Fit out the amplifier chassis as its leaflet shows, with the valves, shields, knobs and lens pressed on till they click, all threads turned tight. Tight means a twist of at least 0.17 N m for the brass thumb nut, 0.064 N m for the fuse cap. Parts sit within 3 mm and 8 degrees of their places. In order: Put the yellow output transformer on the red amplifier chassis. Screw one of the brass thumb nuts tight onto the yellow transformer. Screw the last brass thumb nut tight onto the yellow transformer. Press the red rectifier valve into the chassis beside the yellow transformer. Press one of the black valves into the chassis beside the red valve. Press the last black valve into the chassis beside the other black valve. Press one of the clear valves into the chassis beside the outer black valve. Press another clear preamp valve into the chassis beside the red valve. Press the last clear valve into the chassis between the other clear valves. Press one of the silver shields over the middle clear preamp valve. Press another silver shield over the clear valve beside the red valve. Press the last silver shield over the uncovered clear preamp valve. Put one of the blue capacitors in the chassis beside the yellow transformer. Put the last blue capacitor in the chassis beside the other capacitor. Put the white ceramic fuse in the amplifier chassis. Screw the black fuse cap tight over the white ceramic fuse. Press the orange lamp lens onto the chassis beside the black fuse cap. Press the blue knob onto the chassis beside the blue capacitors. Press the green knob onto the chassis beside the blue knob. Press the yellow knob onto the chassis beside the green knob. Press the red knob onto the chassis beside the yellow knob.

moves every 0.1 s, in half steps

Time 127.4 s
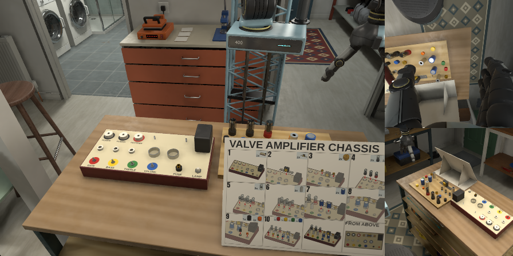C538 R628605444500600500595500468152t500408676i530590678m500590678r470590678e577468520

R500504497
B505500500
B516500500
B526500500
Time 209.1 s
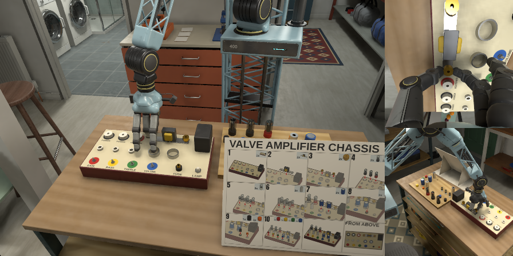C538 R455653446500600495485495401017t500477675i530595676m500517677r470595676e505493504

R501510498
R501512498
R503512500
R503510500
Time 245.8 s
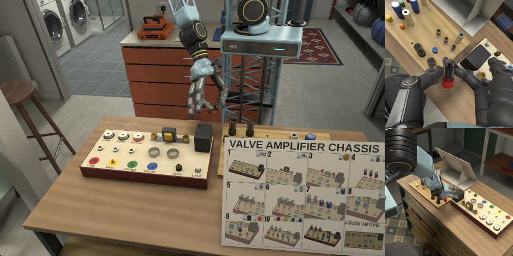C538 R513637464527576440417487446023t500476676i530597676m500522678r470594676e475493571

R428506494480528484500e423610638
R427506493480528484500e435612633
R427506493478530485500e445618630
R428506491477530487500
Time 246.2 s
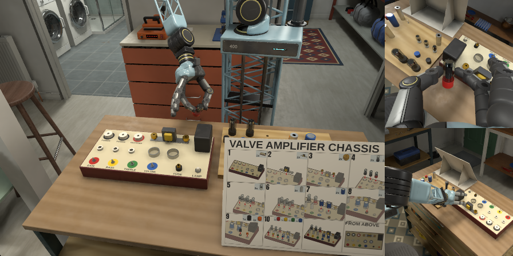C538 R496637463521563425406490466023t500476676i530597676m500522678r470594676e463512592

R428506488477528487500
R430506485477528490500
R430506485476530491500
R431506484475530493500
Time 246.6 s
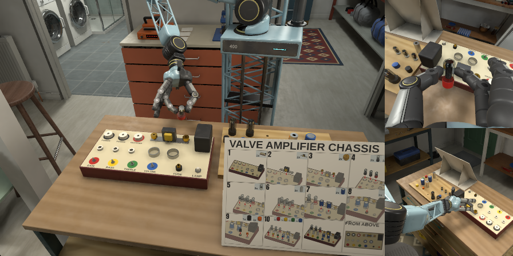C538 R480637460508548412401494488023t500476676i530597676m500522678r470594676e456533609

R431506484474528494500
R430504482474528497500
R431506481474530497500
R434506480474530497500
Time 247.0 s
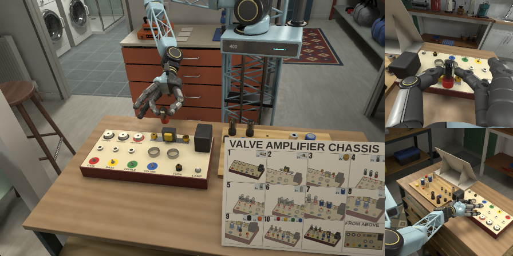C538 R464637457490531405401496509023t500476676i530597676m500522678r470594676e453557620

R432506479474530500500
R432504479475530503500
R433504478475530503500
R439508480476526504500
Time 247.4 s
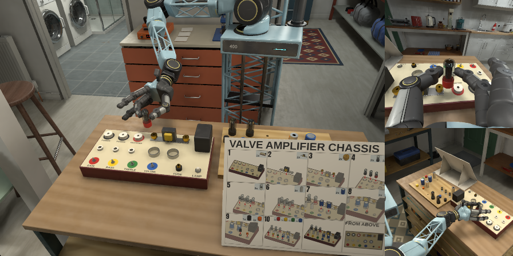C538 R448637453470513406405499530023t500476676i530597676m500522678r470594676e453582623

R445516482478524505500
R463522486483518505500
R486526492
R500522497
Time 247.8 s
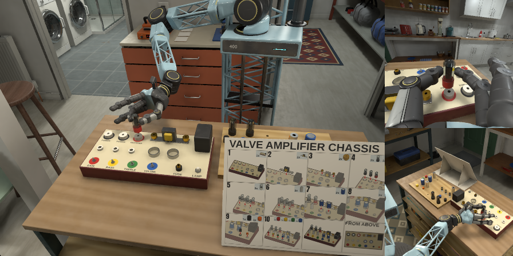C538 R441641452461504408408499539023t500476676i530597676m500522678r470594676e455602623

R502514497
R502508497
hold
hold
hold
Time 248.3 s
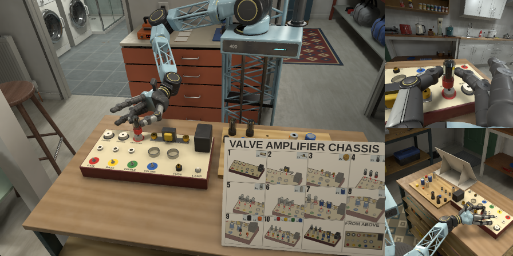C538 R441643452460504408408499540023t500476676i530597676m500522678r470594676e456604623

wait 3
R503500500
R503498500
R504498498
hold
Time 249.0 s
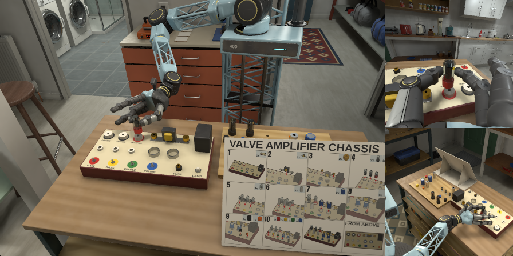C538 R441642452461504408408499539023t500476676i530597676m500522678r470594676e456603623

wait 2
R500502500
R499506502
R499508502
R499508502500500503500
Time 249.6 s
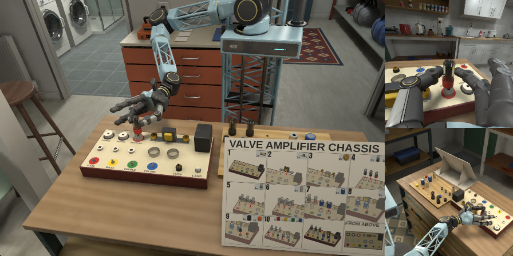C538 R440643452460504408408499540023t500476676i530597676m500522678r470594676e456604623

R500508500
R501510498
R502512497
R504512498
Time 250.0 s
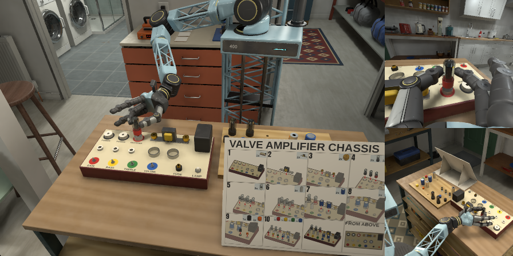C538 R440645452460504408408498540023t500476676i530597676m500522678r470594676e457606623

R503510500
R501510498
R502512497
R503500500
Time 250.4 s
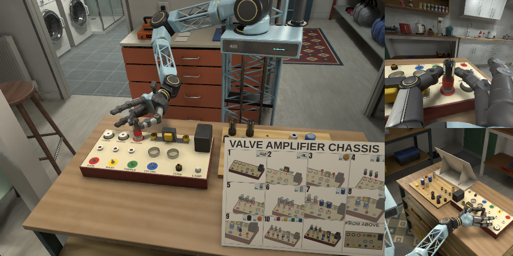C538 R440646452460503408408498540023t500476676i530597676m500522678r470594676e457607623

R501498498
hold
hold
hold
hold
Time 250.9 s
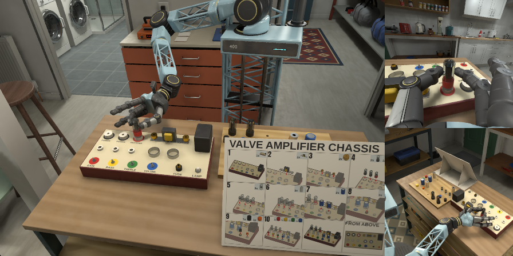C538 R440646452460504408408498540023t500476676i530597676m500522678r470594676e457607623

Rt500513496i500500499m500480493r500502499
Rt500522491i500502498m500466484r500505498
Rt500531485i500502499m500454473r500504498
Rt500532485i500500501m500454473r500501500
Ri500498501r500498501
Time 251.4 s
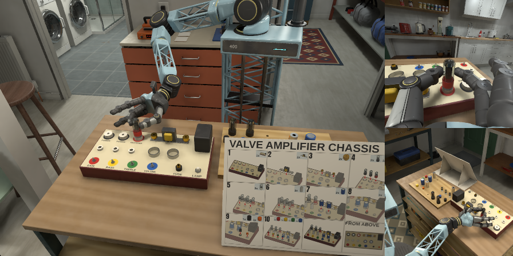C538 R440646452460504408408498540021t500477675i530599675m500521677r470598675e457606623

Ri500497501m500454473r500497501
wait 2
R504502498
R504506498
R503510500
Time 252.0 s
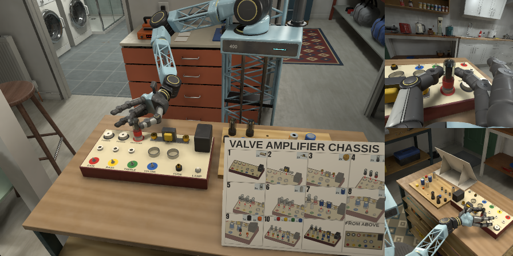C538 R440646452460503408408498540021t500477675i530595676m500521678r470595676e457607623

R503514500
R502516497i500499501
R502520497
R502522497
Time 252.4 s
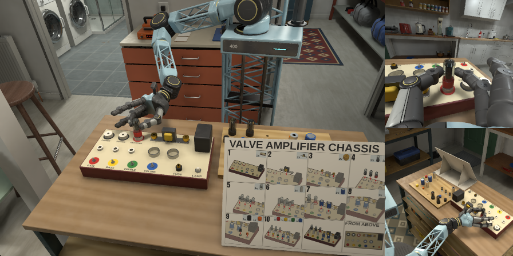C538 R440647452460503408408498540021t500477675i530595676m500521678r470595676e457609624

R501524498
R502522497
R503526500
R503530500
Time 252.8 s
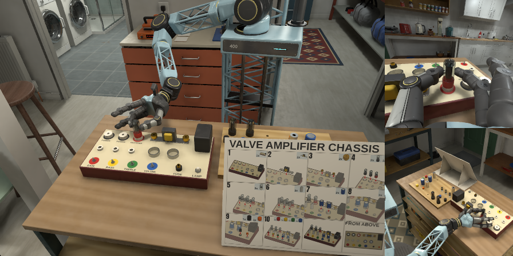C538 R440648452460502408408498540021t500477675i530595677m500521678r470595676e458611623

R501504498500500500500m500455474
R501502498501500498500
hold
hold
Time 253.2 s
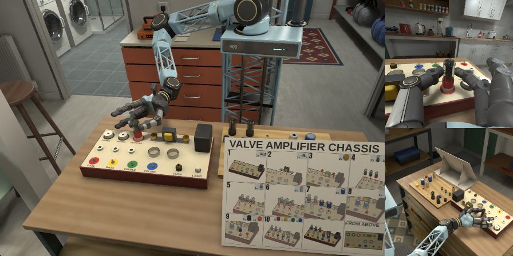C538 R440648452460502408408498540021t500477675i530595677m500521678r470595676e458610624

hold
hold
R503506500503500500500
hold
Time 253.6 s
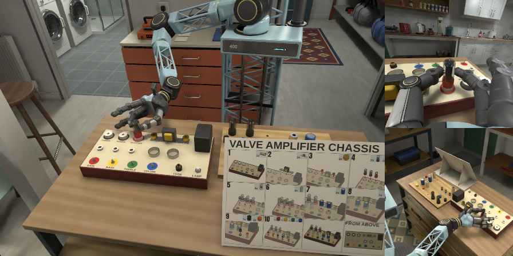C538 R440648452460503408408498540021t500477675i530595677m500521678r470595676e457609623

R504506498501500498500
hold
hold
R503502500t500516494m500475490
R503500500t500499500m500499500
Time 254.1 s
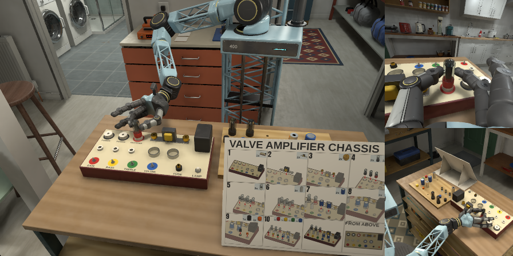C538 R440648452460504408408498540022t500477675i530595677m500522678r470595676e457608623

R503498500m500501500
hold
R502496497t500500499
R502494497t500499500m500500499
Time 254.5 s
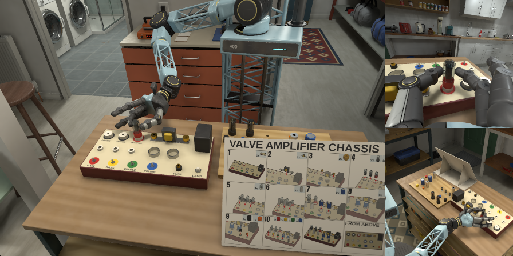C538 R440647452460504408408498540026t500475675i530595677m500524678r470595676e457607623

R503484500t500495500i500502499m500504500r500502499
R503470500t500490500i500516491m500509500r500514493
R501450498t500488500i500522487m500511500r500520489
R502432497i500522486r500516490
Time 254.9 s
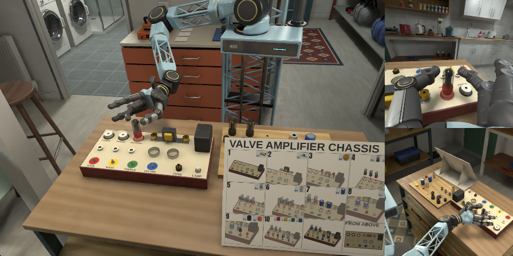C538 R440639452460504408408499539045t500465676i530612667m500533678r470611668e455601623

R501416498i500514489r500515489
R501412498i500508493r500511491
R502424497i500505496r500508494
R502442497r500504497
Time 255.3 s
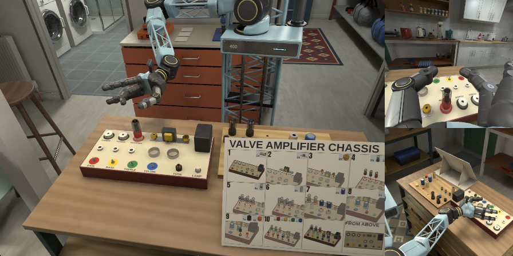C538 R440622452461504408408499539051t500462676i530624658m500536678r470624658e453584623

R501468498i500501499
R501486498
hold
Ri500501499
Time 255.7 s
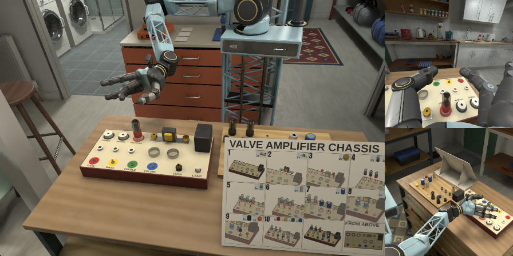C538 R440619452461504408408499539051t500462676i530624657m500536678r470624657e453579623

hold
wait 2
R505502497
R511502493502496501500
R517500488503494502500
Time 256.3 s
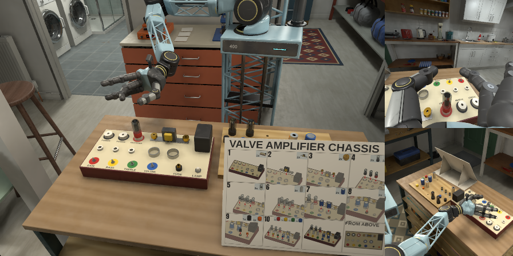C538 R441619452461504408408498538051t500462676i530624657m500536678r470624657e453579622

R521500483503492505500
R526500480505490507500
R532500477506488505500
R538500474508488506500
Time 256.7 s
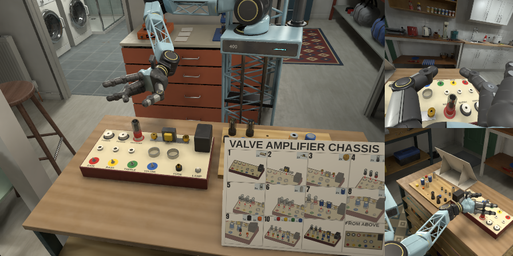C538 R446619448468506406405493532051t500462676i530624657m500536678r470624657e451575619

R544500474508486509500
R549500470510482510500
R553502468510480510500
R559502468511478512500
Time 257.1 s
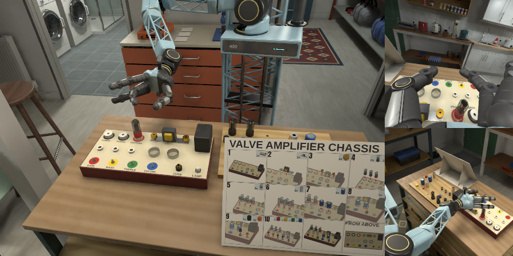C538 R455619442479510403403485520051t500462676i530624657m500536678r470624657e449567612

R565504467512476514500
R569504468512476514500
R573506469513474516500
R578506470514472514500
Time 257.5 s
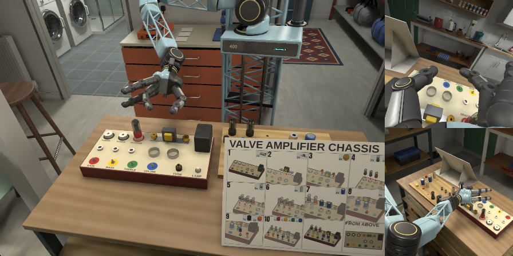C538 R470619436494517402403474501051t500462676i530624657m500536678r470624657e447557602

R580508474515470517500
R583510476516470518500
R586510479516468518500
R588510483515468520500
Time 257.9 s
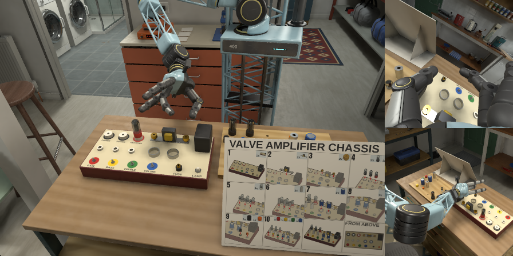C538 R487621431512529405410463477051t500462676i530624657m500536678r470624657e448544589

R588512489517468521500
R587514493517466521500
R588516496518466522500
R583516502517466524500
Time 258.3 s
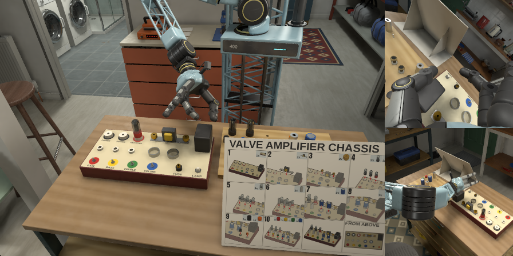C538 R505624429528542414425454453051t500462676i530624657m500536678r470624657e452529575

R583516505517464524500
R579516510517464524500
R576516514517466524500
R573516517517466524500
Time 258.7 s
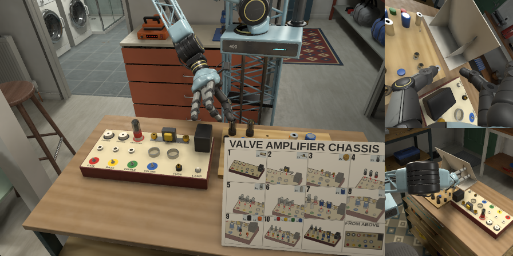C538 R521627432539558428448450431051t500462676i530624657m500536678r470624657e459516562

R568514521517466524500
R559514522517468524500
R555512524516468525500
R553510527516468525500e525470484
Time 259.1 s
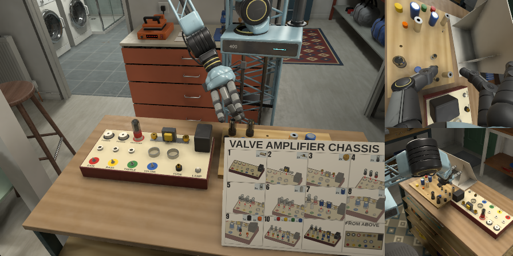C538 R534630437543572446476451416051t500462676i530624657m500536678r470624657e468504550

R547508527516468525500e526470487
R542508528514470524500e526474490
R534506527514472524500
R532504528514472524500
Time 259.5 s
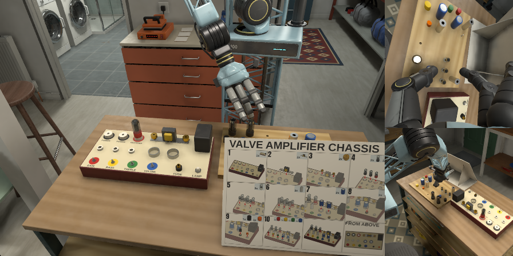C538 R542631444539584463503458409051t500462676i530624657m500536678r470624657e480493541

R527502527513474523500
R524500524513476523500
R520498523511476522500
R518496522511478522500e527476504
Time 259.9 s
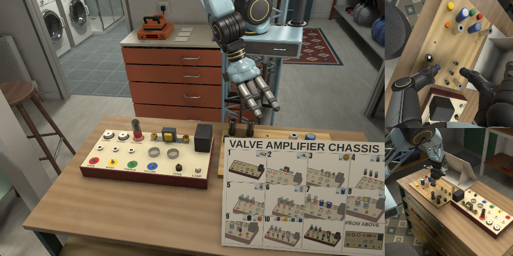C538 R547631450530593477526468409051t500462676i530624657m500536678r470624657e491485536

R514496521509480520500e529474505
R512494520509480520500e525476507
R511494519509482517500e520482511
R509492515508484516500
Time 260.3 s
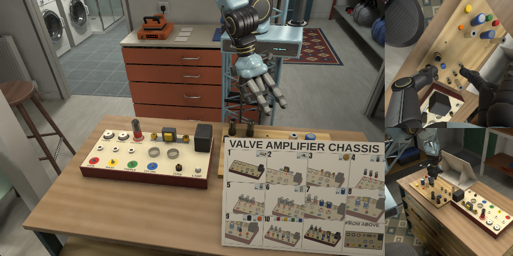C538 R549629455519597486543479412051t500462676i530624657m500536678r470624657e501478532

R508492512506486515500
R508492512506486515500
R506494512507488513500
R504496508506490512500
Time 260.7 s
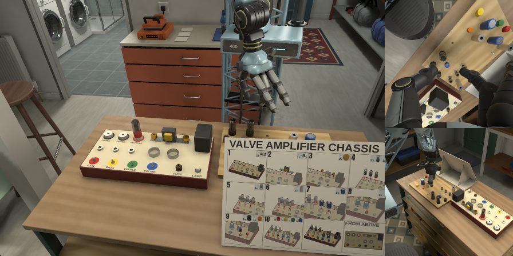C538 R549627458510599492553488416051t500462676i530624657m500536678r470624657e508475531

R503496505504492508500
R503496505504494508500e504490521
R503498505502496507500
R504500501502496504500
